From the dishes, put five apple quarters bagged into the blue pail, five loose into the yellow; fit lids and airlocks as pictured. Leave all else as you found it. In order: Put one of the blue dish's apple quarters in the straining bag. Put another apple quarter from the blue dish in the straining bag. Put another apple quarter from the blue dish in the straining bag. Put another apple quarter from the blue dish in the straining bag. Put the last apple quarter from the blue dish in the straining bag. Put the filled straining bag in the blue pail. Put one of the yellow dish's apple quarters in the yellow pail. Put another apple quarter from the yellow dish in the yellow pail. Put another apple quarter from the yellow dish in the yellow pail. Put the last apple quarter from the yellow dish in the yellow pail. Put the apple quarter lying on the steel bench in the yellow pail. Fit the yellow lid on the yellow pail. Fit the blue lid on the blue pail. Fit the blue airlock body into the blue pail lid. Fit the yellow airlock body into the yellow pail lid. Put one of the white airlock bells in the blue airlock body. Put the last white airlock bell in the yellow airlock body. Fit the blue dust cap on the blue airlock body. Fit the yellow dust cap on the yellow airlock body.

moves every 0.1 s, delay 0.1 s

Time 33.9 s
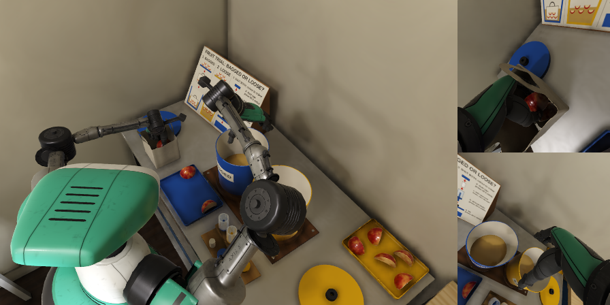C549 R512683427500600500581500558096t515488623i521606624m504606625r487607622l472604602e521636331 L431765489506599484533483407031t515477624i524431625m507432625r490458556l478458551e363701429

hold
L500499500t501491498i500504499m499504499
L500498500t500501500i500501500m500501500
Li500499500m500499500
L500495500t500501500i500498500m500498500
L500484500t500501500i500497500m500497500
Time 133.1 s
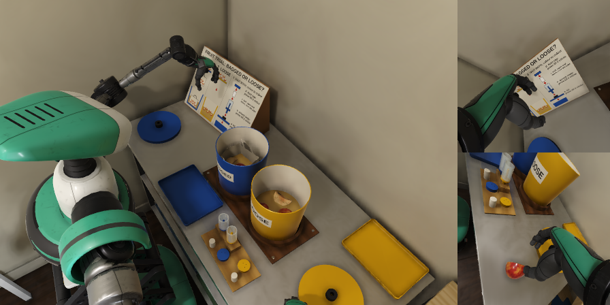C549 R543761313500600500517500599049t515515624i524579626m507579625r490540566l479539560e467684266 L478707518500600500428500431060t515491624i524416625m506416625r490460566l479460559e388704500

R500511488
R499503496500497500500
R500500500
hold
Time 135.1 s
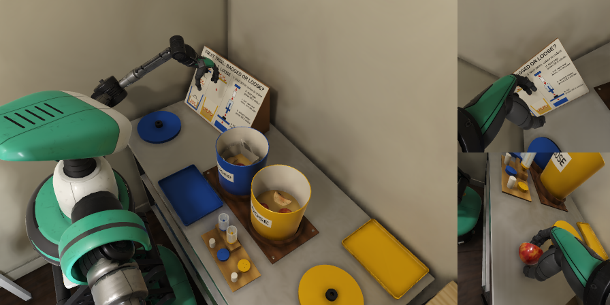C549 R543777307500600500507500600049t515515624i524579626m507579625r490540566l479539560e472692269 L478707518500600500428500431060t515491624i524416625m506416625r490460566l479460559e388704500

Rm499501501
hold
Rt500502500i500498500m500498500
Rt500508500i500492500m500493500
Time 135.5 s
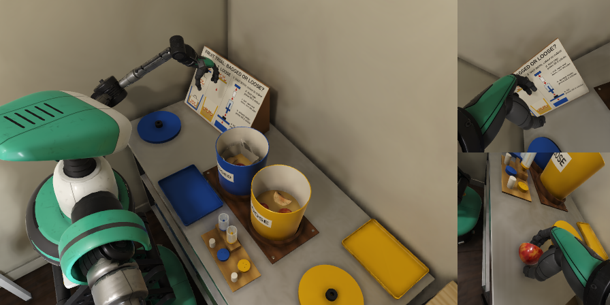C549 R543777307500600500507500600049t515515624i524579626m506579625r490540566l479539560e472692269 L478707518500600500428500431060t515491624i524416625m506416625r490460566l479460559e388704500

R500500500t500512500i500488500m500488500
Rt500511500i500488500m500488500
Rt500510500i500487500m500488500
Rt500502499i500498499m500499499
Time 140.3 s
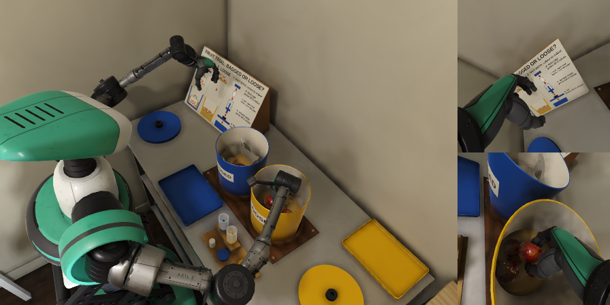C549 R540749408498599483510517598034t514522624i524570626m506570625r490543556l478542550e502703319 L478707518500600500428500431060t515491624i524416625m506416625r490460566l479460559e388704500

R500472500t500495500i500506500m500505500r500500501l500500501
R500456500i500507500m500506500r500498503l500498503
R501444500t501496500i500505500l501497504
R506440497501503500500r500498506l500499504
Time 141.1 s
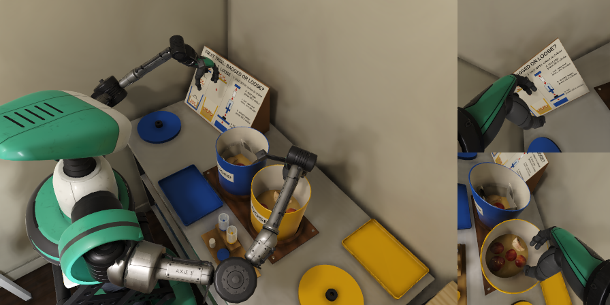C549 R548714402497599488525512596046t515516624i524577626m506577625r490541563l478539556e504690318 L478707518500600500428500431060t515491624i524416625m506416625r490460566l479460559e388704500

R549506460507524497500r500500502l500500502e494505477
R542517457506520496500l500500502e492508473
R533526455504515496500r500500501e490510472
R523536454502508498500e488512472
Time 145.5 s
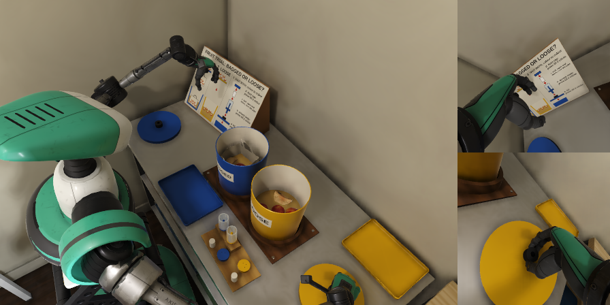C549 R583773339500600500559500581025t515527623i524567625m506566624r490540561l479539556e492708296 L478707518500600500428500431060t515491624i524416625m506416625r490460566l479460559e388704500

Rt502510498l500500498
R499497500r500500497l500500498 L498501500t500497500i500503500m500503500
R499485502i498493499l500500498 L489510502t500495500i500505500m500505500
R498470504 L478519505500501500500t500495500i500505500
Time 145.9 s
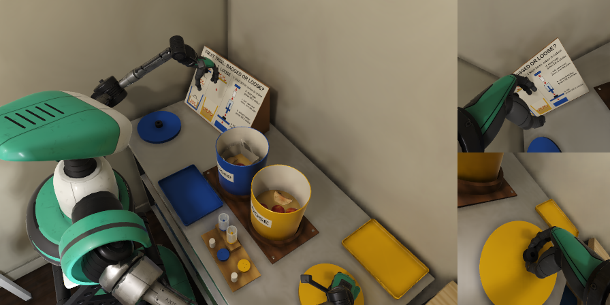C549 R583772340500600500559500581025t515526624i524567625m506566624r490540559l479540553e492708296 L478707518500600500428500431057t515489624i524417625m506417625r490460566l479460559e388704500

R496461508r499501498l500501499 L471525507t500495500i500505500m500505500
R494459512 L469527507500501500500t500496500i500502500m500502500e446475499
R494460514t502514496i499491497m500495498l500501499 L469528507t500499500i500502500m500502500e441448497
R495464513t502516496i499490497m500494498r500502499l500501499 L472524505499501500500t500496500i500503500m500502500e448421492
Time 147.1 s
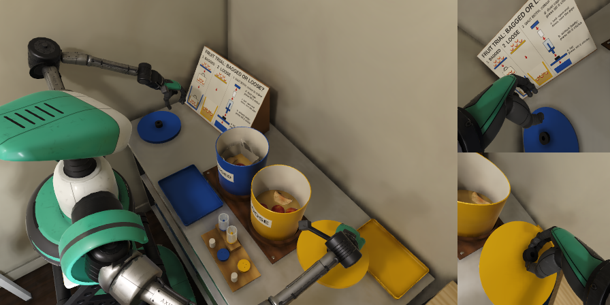C549 R575724357500600501559499581024t515526624i524567625m507565624r490543556l478542551e494694292 L440742526500600500425500434045t515484624i524423625m506423625r490460566l479460559e349658488

R479468552 L452544510500502500500
R477482559 L456540510500502500500
R475493562 L466531508
R475499563 L477520505
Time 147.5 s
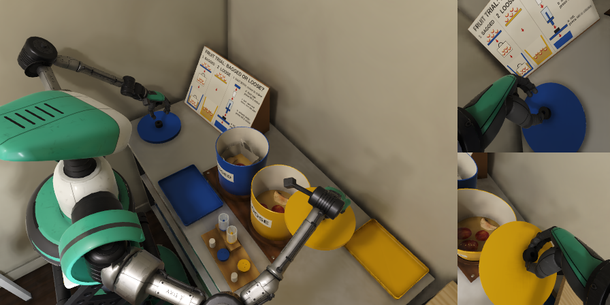C549 R566712379500600500559500581024t515526624i524567625m507565624r490543556l478542551e498690299 L421759530500600500423500437045t515484624i524423625m506423625r490460566l479460559e346656485

R475501562500500499500e511499531 L489510502
R477501556e509497530
R482504542
R489506527
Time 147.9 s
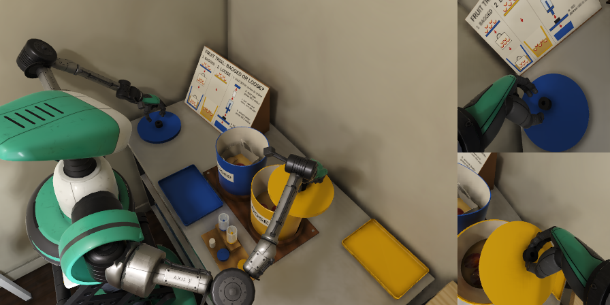C549 R556712404500600500558500581024t515526624i524567625m507565624r490543556l478542551e503690312 L417763531500600500423500437045t515484624i524423625m506423625r490460566l479460559e344658485

R495504512
hold
Rt503518495i498489497m499492496
hold
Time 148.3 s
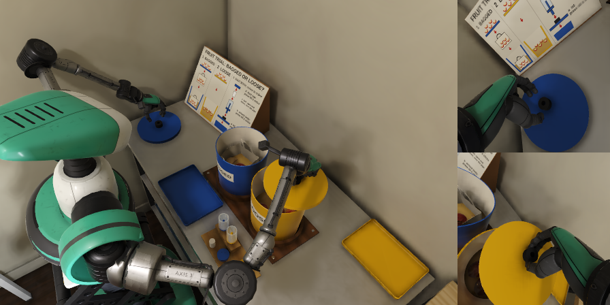C549 R554714409500600500558500581024t515526624i524567625m507565624r490543556l478542551e504691317 L417763531500600500423500437045t515484624i524423625m506423625r490460566l479460559e344658485

R496501499
R488503498
R481505497499500500500
R478505496
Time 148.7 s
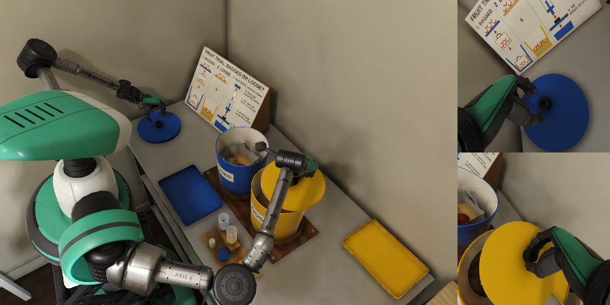C549 R550715408501600500558500581024t516526624i524567625m506564624r490543556l478542551e503691315 L417763531500600500423500437045t515484624i524423625m506423625r490460566l479460559e344658485

R479506497499500501500
R486506498
R493507499
R497508500
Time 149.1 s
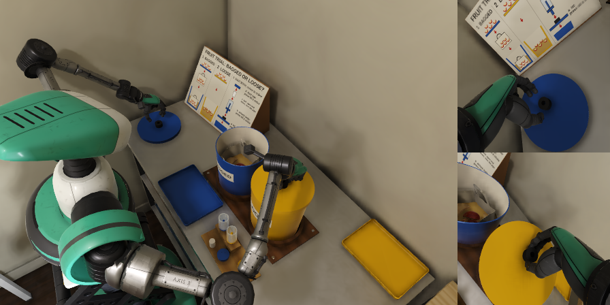C549 R543717407500600499558501581024t516526624i524567625m506564624r490543556l478542551e502693311 L417763531500600500423500437045t515484624i524423625m506423625r490460566l479460559e344658485

R499508500
hold
hold
R500502500
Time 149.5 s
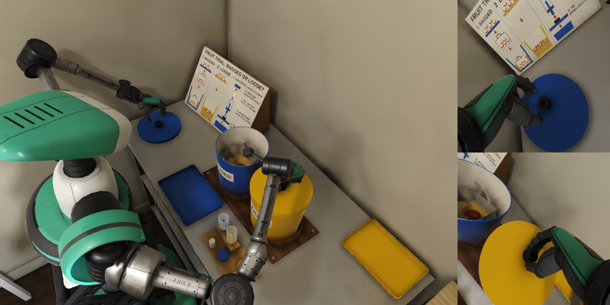C549 R543720407500600499558501581024t516526624i524567625m506564624r490543556l478542551e502694310 L417763531500600500423500437045t515484624i524423625m506423625r490460566l479460559e344658485

R500503500
hold
R500502500499500500500
hold
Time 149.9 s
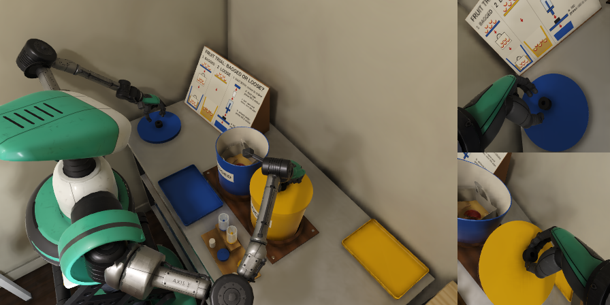C549 R543720407500600500558500581024t516526624i524566625m506564623r490543556l478542551e502694310 L417763531500600500423500437045t515484624i524423625m506423625r490460566l479460559e344658485

hold
R500504500t501518495
R500507500
R500510500
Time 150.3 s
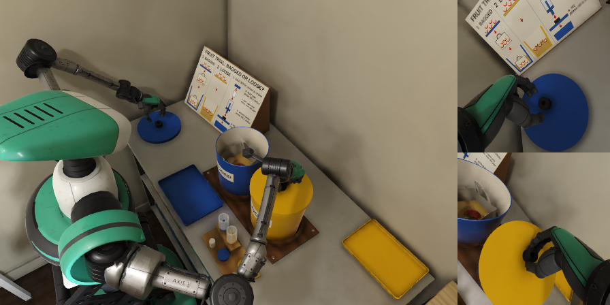C549 R543720407500600499558500581024t516526624i524566625m506564623r490543556l478542551e502694310 L417763531500600500423500437045t515484624i524423625m506423625r490460566l479460559e344658485

R500512500
R500515500
R500517499
R500517499t502520495m500495499
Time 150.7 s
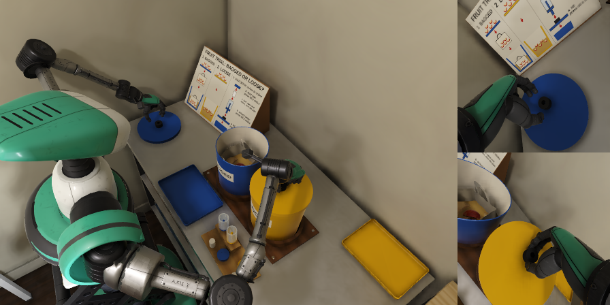C549 R543721407501600501559499581024t515525624i524565625m506563623r490543556l478542551e501695310 L417763531500600500423500437045t515484624i524423625m506423625r490460566l479460559e344658485

R500518499
R500519500
hold
hold
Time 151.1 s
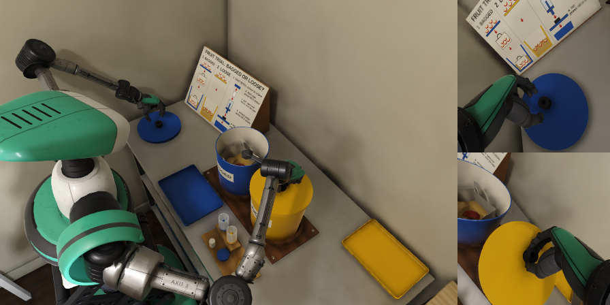C549 R543721407501600501559498581024t515525624i524566625m505563624r490543556l478542551e501695310 L416763531500600500423500437045t515484624i524423625m506423625r490460566l479460559e344658485

L504501501
L506501502500501500500
L506501502
hold
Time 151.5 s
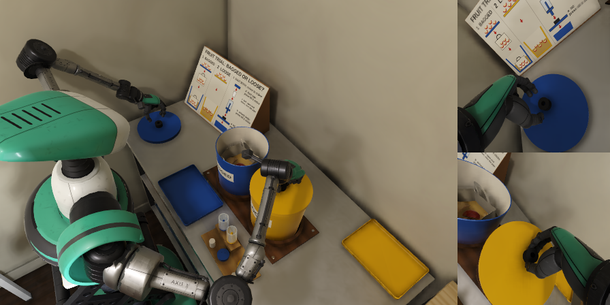C549 R543721407501600501559499581024t515525624i524565625m505563624r490543556l478542551e501695310 L417763531500600500422500437045t515484624i524423625m506423625r490460566l479460559e345658486

hold
hold
hold
hold
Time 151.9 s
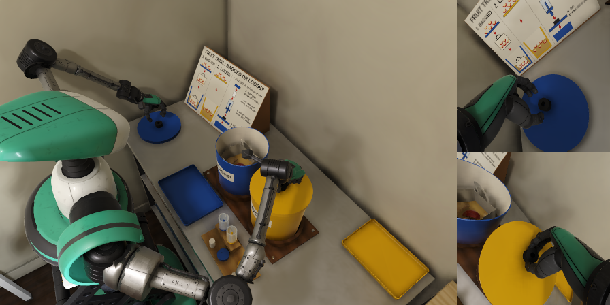C549 R543721407501600501559499581024t515525624i524565625m505563624r490543556l478542551e501695310 L418763531500600500422500437045t515484624i524423625m506423625r490460566l479460559e345658486

L504501501
L505501501
hold
hold
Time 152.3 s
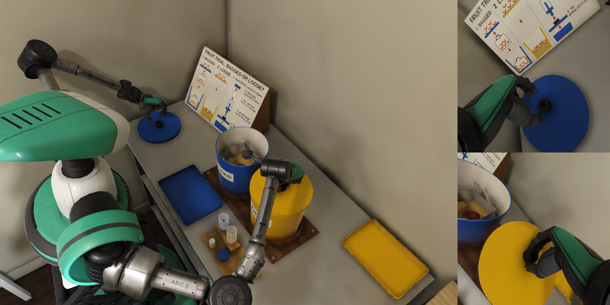C549 R543721407501600501559499581024t515525624i524565625m505563624r490543556l478542551e501695310 L418763531500600500422501437045t515484624i524423625m506423625r490460566l479460559e345659486

L502502501
L502510500
L503519500499500501500
L503524500
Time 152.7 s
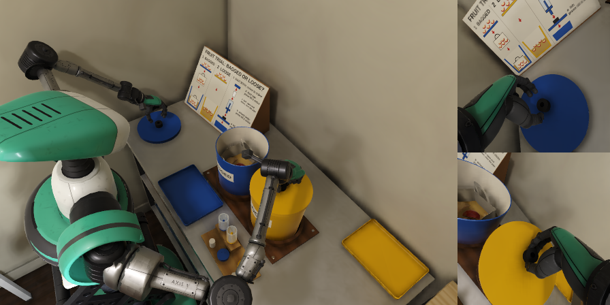C549 R543721407501600501559499581024t515525624i524565625m505563624r490543556l478542551e501695310 L418766531500600500422500437045t515484624i524423625m506423625r490460566l479460559e345660487

L503522500
L502514500
hold
hold
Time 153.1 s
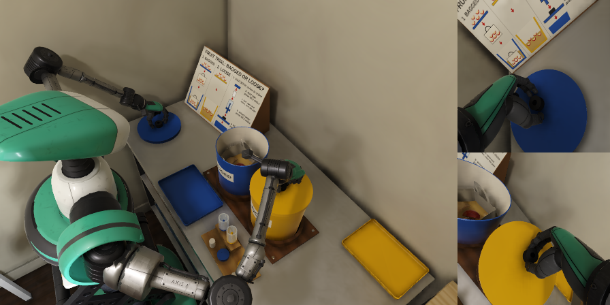C549 R543721407501600501559499581024t515525624i524565625m505563624r490543556l478542551e501695310 L419773531500600499422499437045t515484624i524423625m506423625r490460566l479460559e345667489

hold
Lt500497500i500503500m500502500
Lt500492500i500509500m500508500
Lt500488500i500512500m500512500
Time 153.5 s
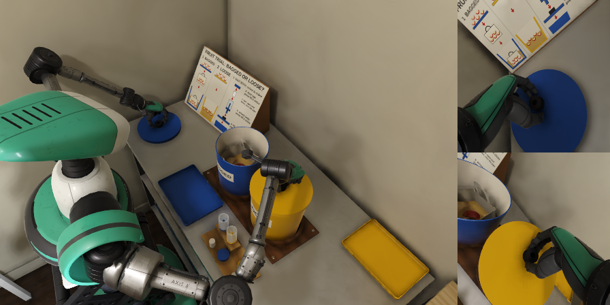C549 R543721407501600501559499581024t515525624i524565625m505563624r490543556l478542551e501695310 L419773531500600499422500437043t515483624i524425625m506424625r490460566l479460559e345667489

Lt500489500i500512500m500512500
Lt500490500i500506500m500505500
Lt500497499i499502499m500501499
Lt501489497i499505498m500504498r500500498l500500499
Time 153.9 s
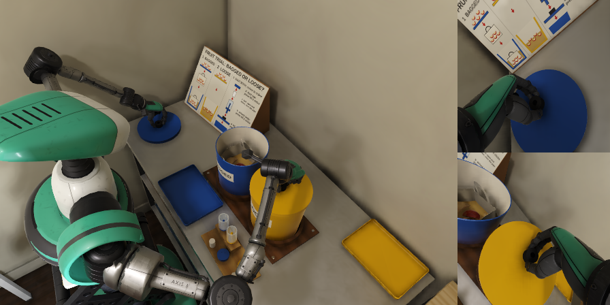C549 R543721407501600501559499581024t515525624i524565625m505563624r490543556l478542551e501695310 L419773531500600500422500437027t515475625i524434626m506433626r490460566l479460559e345667489

Lt502482494i498509497m500508496r500500497l500500497
Lt502480494i498510497m500509496
Lt502480494i498512497m500511496r500500497
Lr500500497l501499498
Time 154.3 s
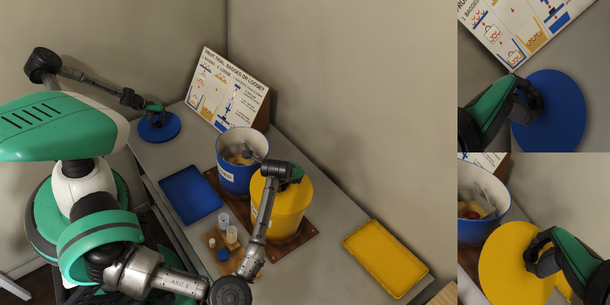C549 R543721407501600501559499581024t515525624i524565625m505563624r490543556l478542551e501695310 L419773531500600499422500437025t515474624i524434625m506433625r490460563l479460557e345667489

Ll501499498
Lt501480494r500500497l501499498
R500518499t501515497i499493499m500496499 L503498500l500500498
R500514499t500505499i500498500m500499500 L506487498r500499497l500500498
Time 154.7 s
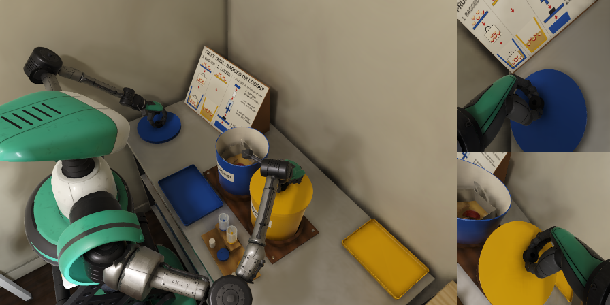C549 R543721407501600501559499581024t515525624i524565625m505563624r490543556l478542551e501695310 L419773531500600499422500437025t515474624i524434626m506434625r490460560l479459554e345667489

R500509499t500499500i500501500m500501500 L511475494
R500504499t500499500m500501500 L524465485r500499498l500499498
R500497498t500498500i500503500m500502500 L536461476
R501485496t500498500i500503500m500503500 L542459471
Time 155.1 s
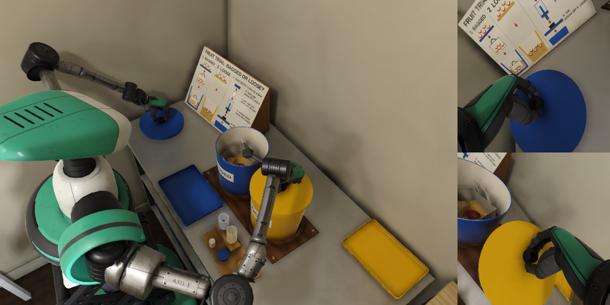C549 R543721407500600499558500581027t515523624i524566625m505564624r490543556l478542551e502695310 L426762527500600500422499437025t515474624i524434626m506434625r490459557l479459552e344662487

R501473489t500495500i500506500m500508500r500499501l500499501 L543458470r499499499
R500475467t500495500i500508500m500510501r500497503 L542458469500500500500
R501484445500499501500m501508501r500498506l501498505 L542459469i499507498r500499499
R502490432i500503500r500499504l500499503 L543459469
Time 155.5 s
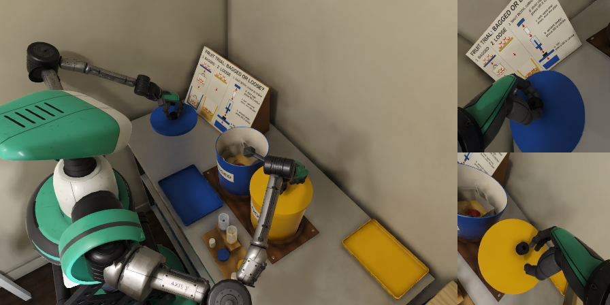C549 R543712398500600499558501581040t515519624i524575625m505573625r490541558l478541552e501692306 L444744514499600500422499437023t515474624i523437625m506433625r490458556l478459551e346662488

R502491430500499501500m501502500r500500503l501499506 L543458470
R502491431500498501500r500500502 L543459471
R501490432l501499504 L543460471501500500500
R501491432499499502500r500500502l500500502 L544463471e569574517
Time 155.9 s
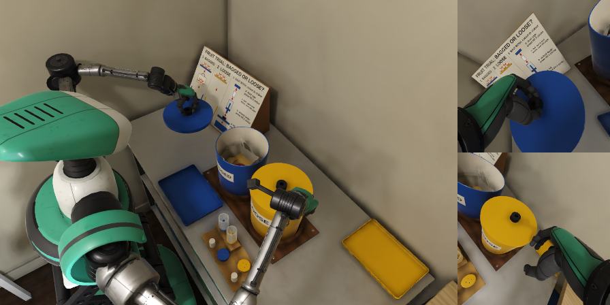C549 R544708369500600499557501582043t515518624i524576625m506576625r490540562l479539558e490690286 L462727501500600500422500437023t515473624i524437625m506433625r490458556l478459551e355678497

R502491434r500500502l500500501 L547467469e582556507
R502493446500499501500r500500502 L551474465e586535498
R501495460r500500502 L553482462
R500498479 L554491461
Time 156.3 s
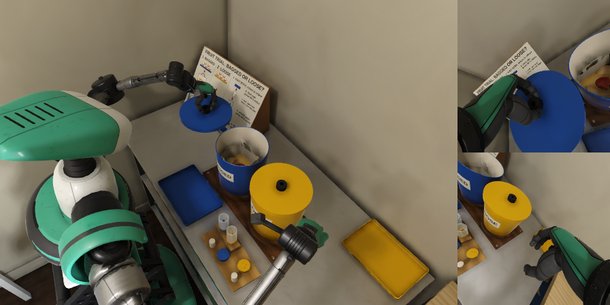C549 R545705345499600498556502583044t515517624i524576625m507576625r490540565l479539559e477685272 L482714488500600500423499437023t515473624i524437625m506433625r490458556l478459551e386702501

L554497462
L554501462
L551503464
L540505471
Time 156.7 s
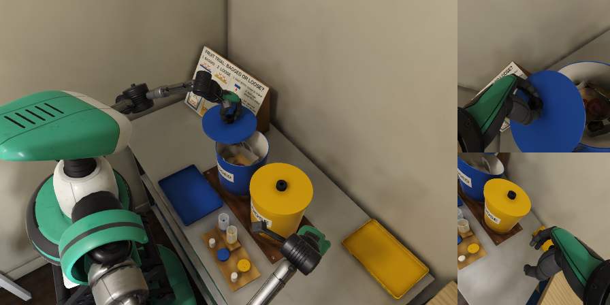C549 R545704341499600498556502583044t515517624i524576625m507576625r490540566l479539559e474684270 L504712472499600500423499437023t515473624i524437625m506433625r490458556l478459551e416705492

L527507480
L513506491
L504502498
hold
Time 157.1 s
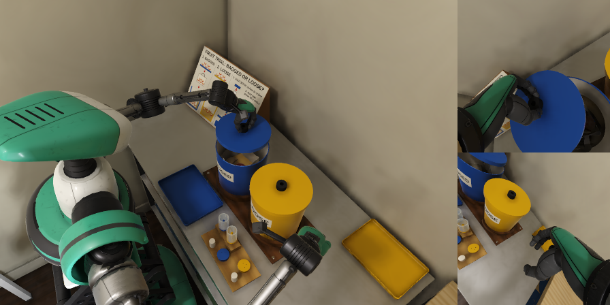C549 R545704341499600498556502583044t515517624i524576625m507576625r490540566l479539559e474684270 L514714465499600500423499437023t515473624i524437625m506433625r490458556l478459551e428705485

hold
hold
R500500499 L500500500
R500500499 L499500500
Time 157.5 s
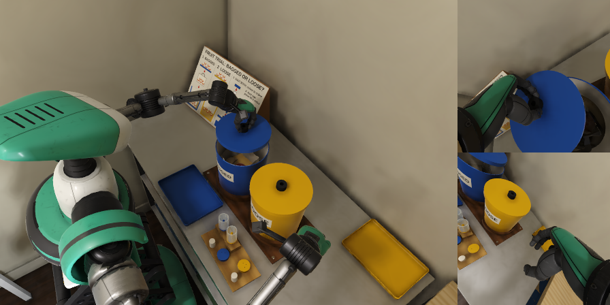C549 R545704341499600498556502583044t515517624i524576625m507576625r490540566l479539559e474684270 L514714465499600500423499437023t515473624i524437625m506433625r490458556l478459551e428705485

R500500499 L498500500
hold
hold
hold
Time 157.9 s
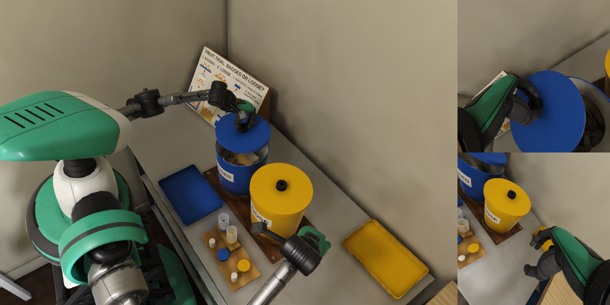C549 R545704341499600498556502583044t515517624i524576625m507576625r490540566l479539559e474684270 L514715465499600500423499437023t515473624i524437625m506433625r490458556l478459551e427705485

L499501490e502498499
L498503480
L498503474501500499500
L498504474
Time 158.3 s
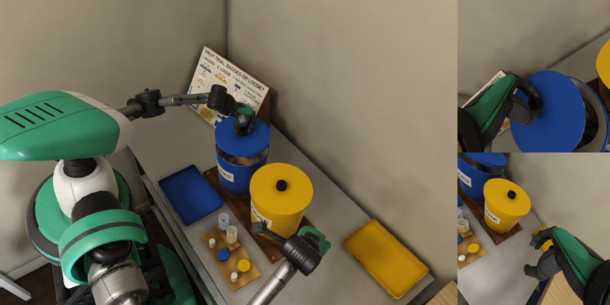C549 R545704341499600498556502583044t515517624i524576625m507576625r490540566l479539559e474684270 L514715460500600500423500437023t515473624i524437625m506433625r490458556l478459551e428705484

L499505479
L499507486
L499508494
L499508498
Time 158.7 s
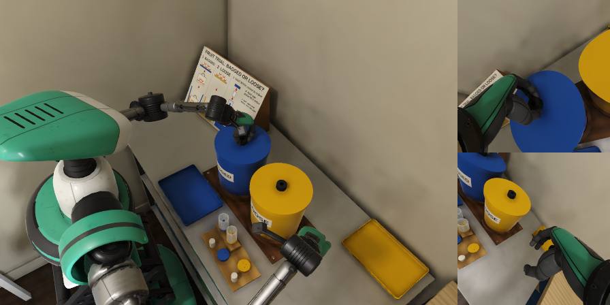C549 R545704341499600498556502583044t515517624i524576625m507576625r490540566l479539559e474684270 L513718452500600501423501437023t515473624i524437625m506433625r490458556l478459551e431707481

L500505500
hold
hold
hold
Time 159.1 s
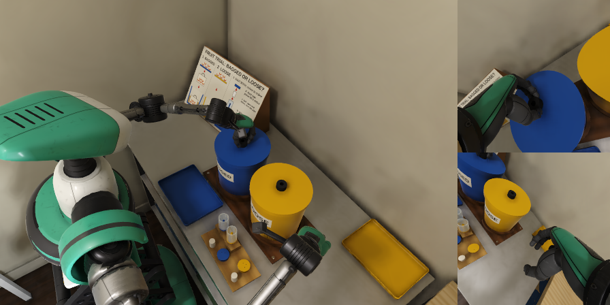C549 R545704341499600498556502583044t515517624i524576625m507576625r490540566l479539559e474684270 L513720452500600501423501437023t515473624i524437625m506433625r490458556l478459551e430708481

hold
hold
L499499500
Li499506498m499512495r499499499
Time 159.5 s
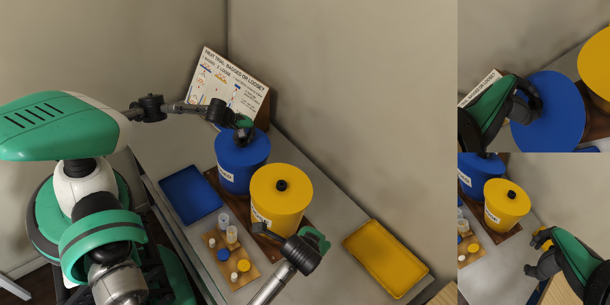C549 R545704341499600498556502583044t515517624i524576625m507576625r490540566l479539559e474684270 L513720452500600501423501437023t515473624i524437625m506433625r490458556l478459551e430708481

hold
hold
L500501500
L500503500
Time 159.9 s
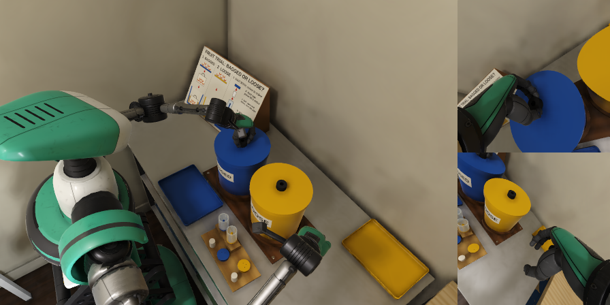C549 R545704341499600498556502583044t515517624i524576625m507576625r490540566l479539559e474684270 L513720452500600501423501437023t515473624i524437625m506433625r490457556l478458551e430708481

L500506500
L499507500
R500500500 L499509500
L500512500
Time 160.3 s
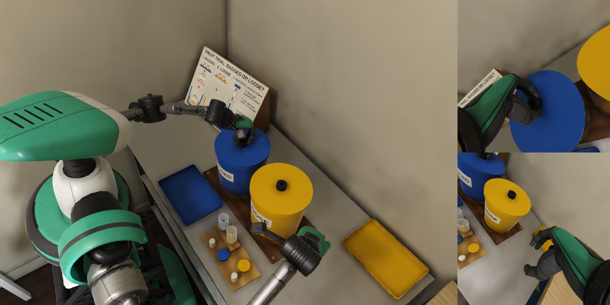C549 R545704341499600498556502583044t515517624i524576625m507576625r490540566l479539559e474684270 L513721452501600501423501437023t515473624i524436625m506433625r490457556l478458551e430708481

L500514500
L500515500i499509497m500510497
L500515500
hold
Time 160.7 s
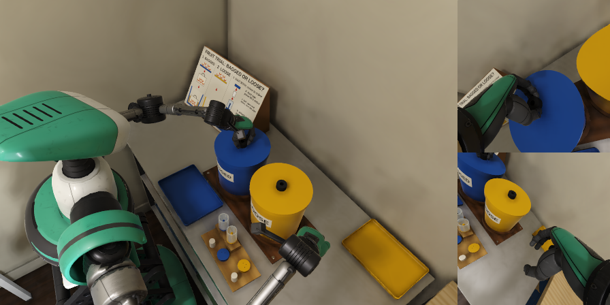C549 R545704340499600498556502583044t515517624i524576625m507576625r490540566l479539559e474684270 L513721452502600501423502437023t515473624i524437625m506433624r490457556l478458551e430709481

hold
L501504501500500501500t501491498i499504499m500506499
L500505501t500500501i499500500m500501500
L500503501t500501500i500499500m500499500
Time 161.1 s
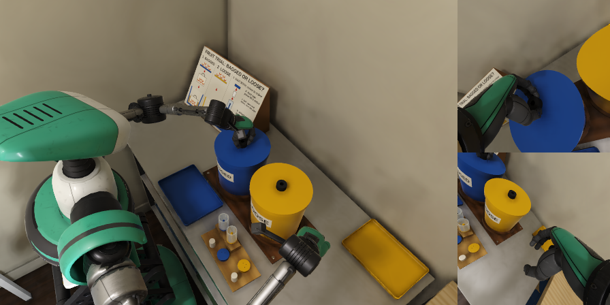C549 R545704341499600498556502583044t515517624i524576625m507576625r490540566l479539559e474684270 L513721452501600501423501437024t515474624i524437625m506433625r490457556l478458551e430709481

L499497500t500501500i500498500m500498500
L499486498500501501500t500501500i500498500m500498500
L498476492500504500500t500502500i500497500m500497500
L492481471500513500500t500508500i500489500m500491500r500500503l500501502
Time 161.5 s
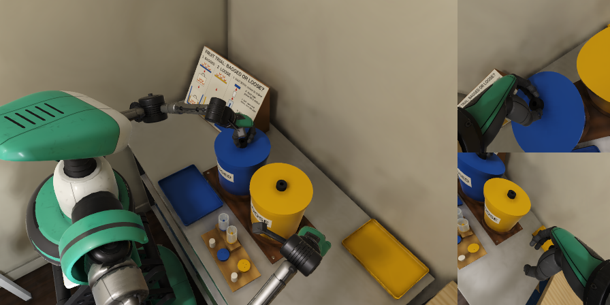C549 R545704341499600498556502583044t515517624i524576625m507576625r490540566l479539559e474684270 L513718451500600500422500438028t515475624i524434625m506430625r490457556l478458551e431708481

L485493451500522501500t500509500i500488500r500501503l501502505
L481501440499526501500r500502507l500501504
L481504439499526501500m501498500r500501504l500501502e507506490
L481511441499524501500l500500502e507507488
